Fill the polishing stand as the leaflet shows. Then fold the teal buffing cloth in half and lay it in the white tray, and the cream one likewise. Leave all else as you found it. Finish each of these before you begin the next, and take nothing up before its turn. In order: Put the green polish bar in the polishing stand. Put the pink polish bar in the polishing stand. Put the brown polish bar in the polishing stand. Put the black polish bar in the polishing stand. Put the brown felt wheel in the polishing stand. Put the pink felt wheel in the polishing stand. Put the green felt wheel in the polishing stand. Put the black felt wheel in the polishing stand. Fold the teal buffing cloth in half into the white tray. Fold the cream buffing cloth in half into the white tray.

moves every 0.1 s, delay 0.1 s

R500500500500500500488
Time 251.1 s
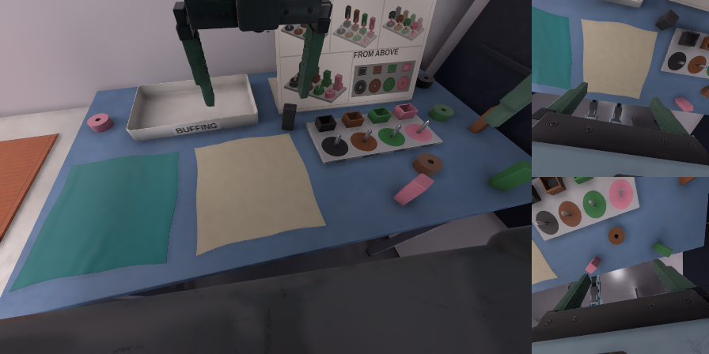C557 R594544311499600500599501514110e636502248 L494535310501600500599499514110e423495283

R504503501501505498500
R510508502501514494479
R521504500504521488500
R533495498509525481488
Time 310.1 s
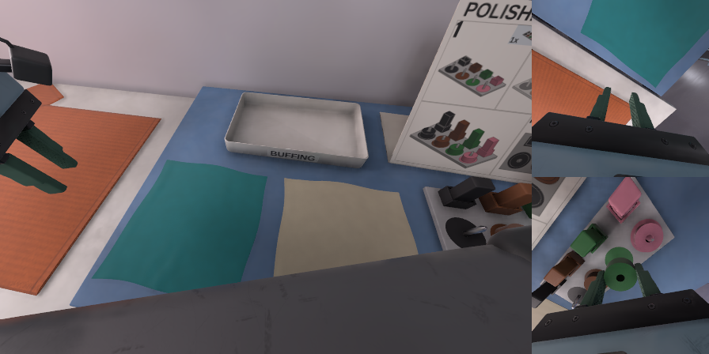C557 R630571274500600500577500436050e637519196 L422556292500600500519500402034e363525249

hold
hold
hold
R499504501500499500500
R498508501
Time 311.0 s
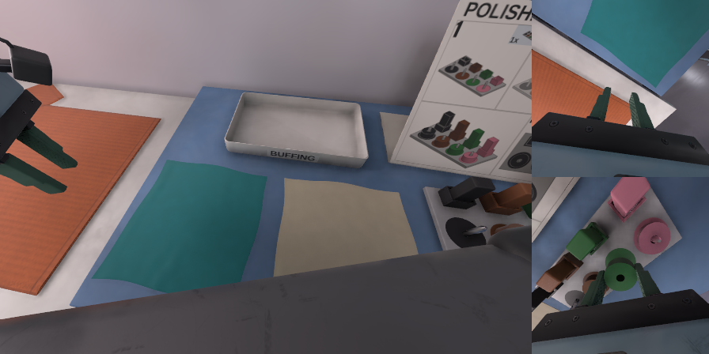C557 R629575274500600500578500437050e637519197 L422556292500600500519500402034e363525249

R500519500
R500518500
R500511500
Re501504501
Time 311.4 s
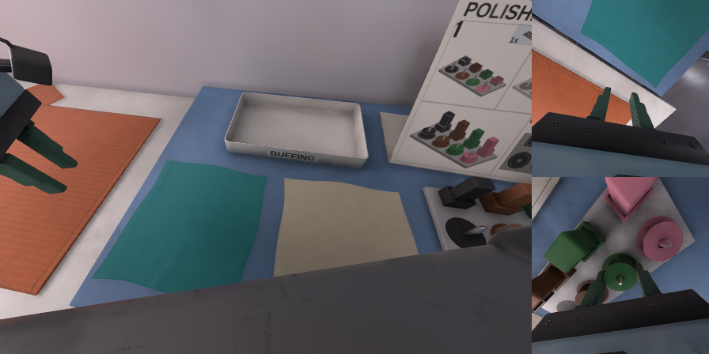C557 R629584274500600500578500437050e637519197 L422556292500600500519500402034e363525249

hold
hold
R500500500500500500512
hold
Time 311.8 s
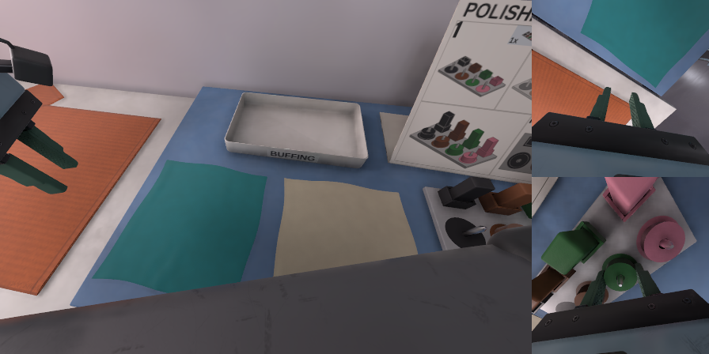C557 R629584274500600500578500437050e637520197 L422556292500600500519500402034e363525249

hold
hold
R500498500
R501486501
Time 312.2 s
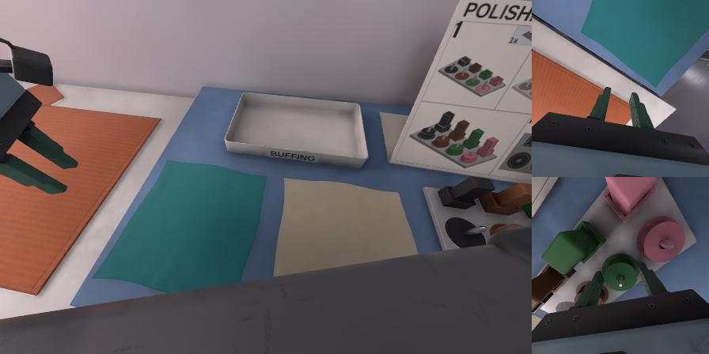C557 R629584274500600500578500437062e637520197 L422556292500600500519500402034e363525249

R505473502500499499503
R518464506501497498500
R531461510503494498503e501500504
R542466513504492497500e503503506
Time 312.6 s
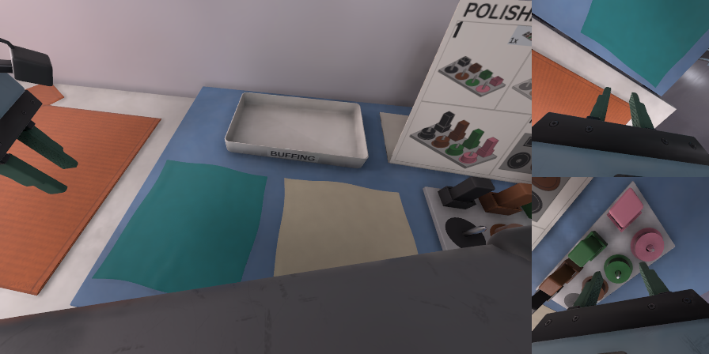C557 R634571276502600501580499439068e637519197 L422556292500600500519500402034e363525249

R550474515506491496503e504504508
R556486516507490496500e505506509
R558496516507489496503e506508511
R559500516507489496500e506508513
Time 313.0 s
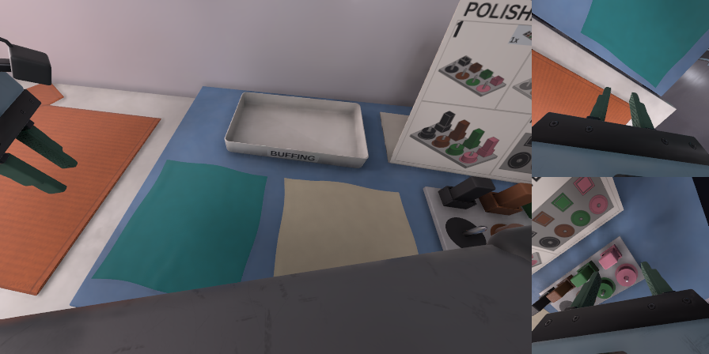C557 R656562283505599511587501452074e639521201 L422556292500600500519500402034e363525249

R559500516507489496504e507507518
R558500517508489495500e507509519
R555502519508489495500
R546505525507490496500
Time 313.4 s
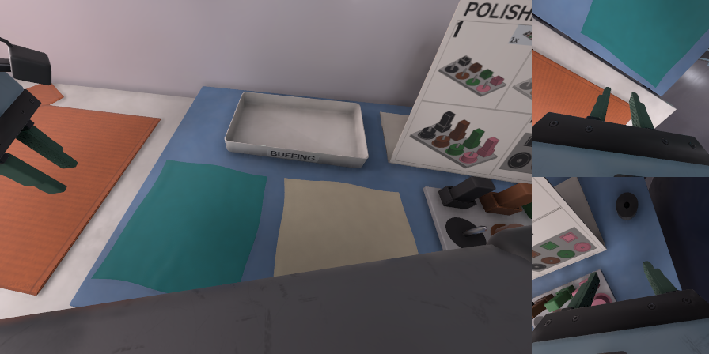C557 R681562290507597523594501467078e642524208 L422556292500600500519500402034e363525249

R536508532507491496504
R527512537507492497500
R520515538507493497500
R513519534505495498500
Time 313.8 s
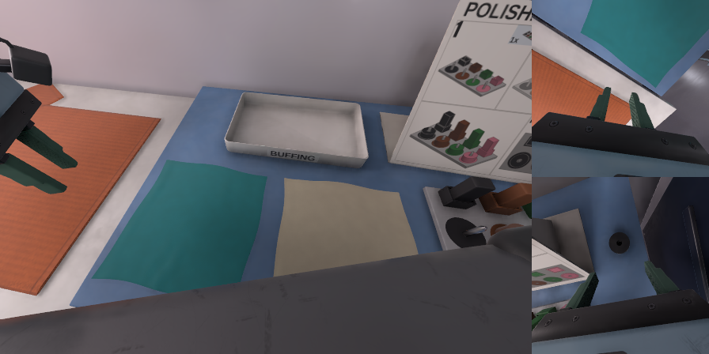C557 R696566304506594534598501480082e645528223 L422556292500600500519500402034e363525249

R509521528
R506521522
R503518516
R502511509
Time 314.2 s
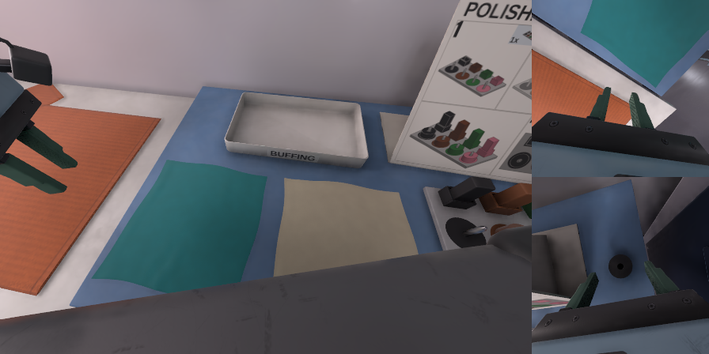C557 R699575315506593537599500484082e645532236 L422556292500600500519500402034e363525249

R501505504
hold
hold
hold
R499512500
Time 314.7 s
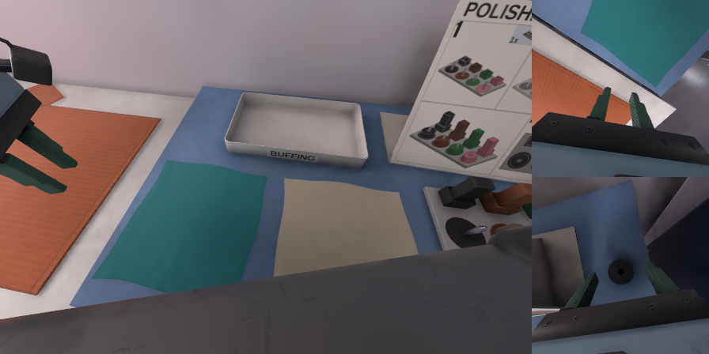C557 R699577317506593537599500483082e645532238 L422556292500600500519500402034e363525249

R498523500500500500484
R499524500
R499519499500499500460
R499511499500499500460
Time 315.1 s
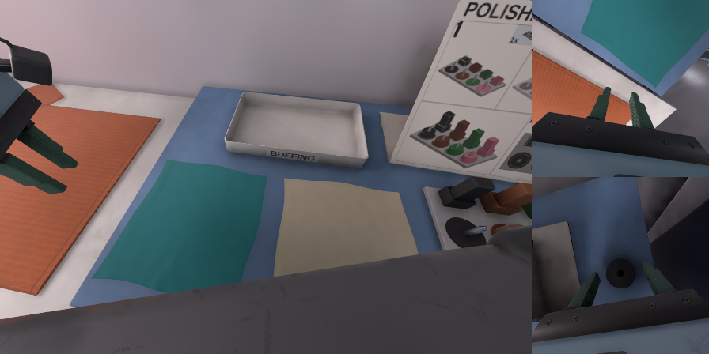C557 R699584317506593537599500483068e645533237 L422556292500600500519500402034e363525249

R500503500500500500460
R500502500500500500490
R500500499500500500490
R499489498500500500490
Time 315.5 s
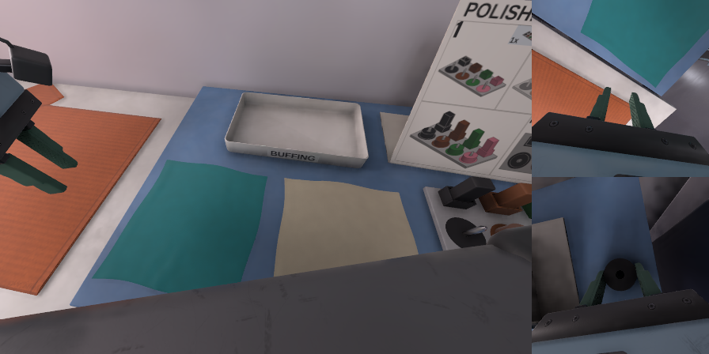C557 R699587317507593537599499484051e645533237 L422556292500600500519500402034e363525249

R498475494
R492466480500499500500
R486464466e500490460
R481464459500498500500e497491453
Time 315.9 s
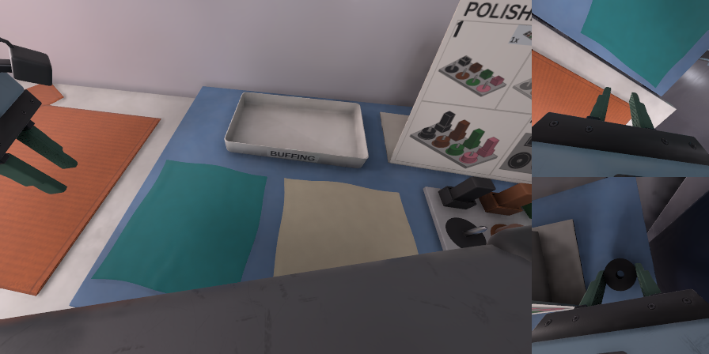C557 R697578312507593537599499485051e645530231 L422556292500600500519500402034e363525249

R476465460500497501500
R463471470499492501500
R450479482499486501500
R443488494499483501500
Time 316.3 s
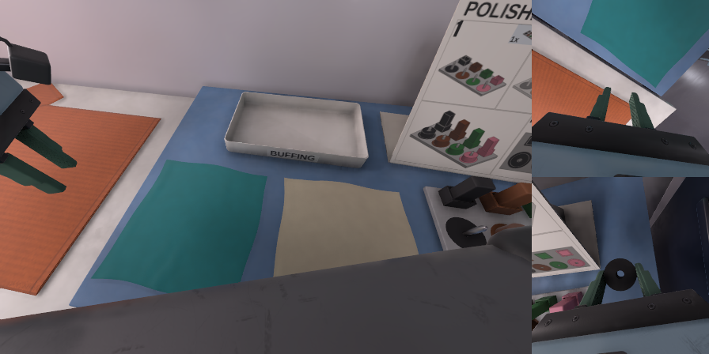C557 R686563297505592538600499490051e643526211 L422556292500600500519500402034e363525249

R440494504500481501500
R437498509500480501500e498504492
R437499509500481501500e500505498
R438499509500481501500e502505504
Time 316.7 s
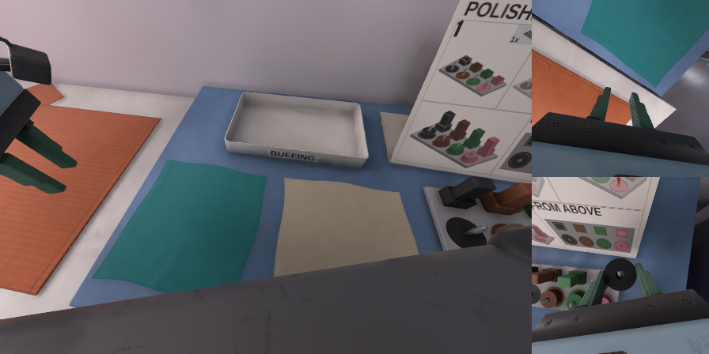C557 R661559297495593537598499517051e641525204 L422556292500600500519500402034e363525249

R438498510500481501500
R438499511500481501500
R438500512500481501500
R439500512500482500500
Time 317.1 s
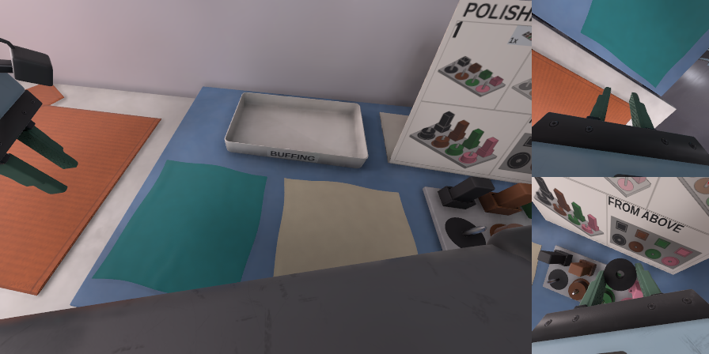C557 R634559301484593534590499544051e642527207 L422556292500600500519500402034e363525249

R440500513500482500500e507506531
R440500514500481501500e507508538
R441500514500482501500e505506544
R441501514500482500500e503507549
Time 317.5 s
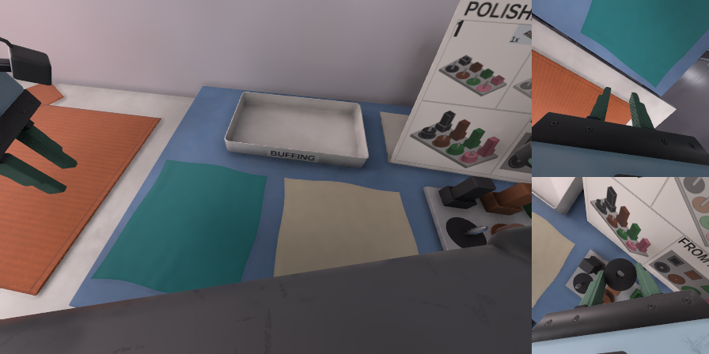C557 R608558306476593529574499567051e644528219 L422556292500600500519500402034e363525249

R442501514500482500500
R443501514500482501500
R447500513500483501500
R457500510500487500500
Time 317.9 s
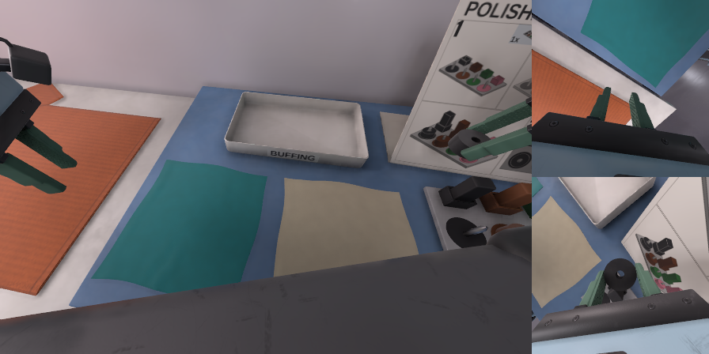C557 R582559312469593521553499585051e644532243 L422556292500600500519500402034e363525249

R469500508500491500500
R483500504500495501500
hold
hold
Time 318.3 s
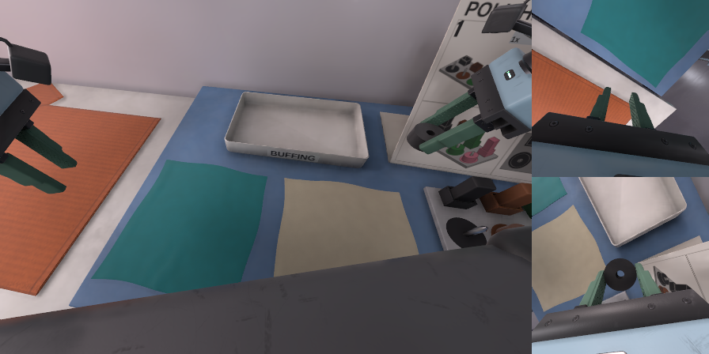C557 R568559316466593516540499591051e640535259 L422556292500600500519500402034e363525249

hold
B499500499
B496501490
B491504474
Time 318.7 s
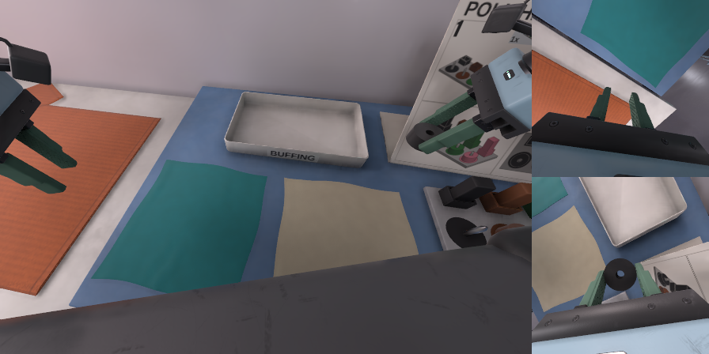C557 R567559316465593516540500592051e640535258 L422556292500600500519500402034e363525249

B486507456
B482509444
B480509440
B480509442
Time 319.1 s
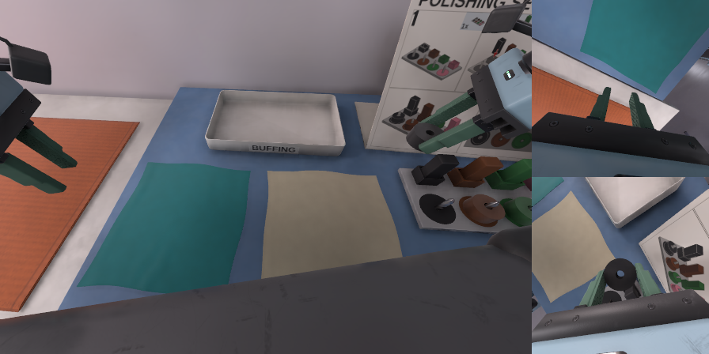C557 R567559316465593516540500592051e641535254 L422556292500600500519500402034e364525251

B483508450
B488506464
B494503482
hold
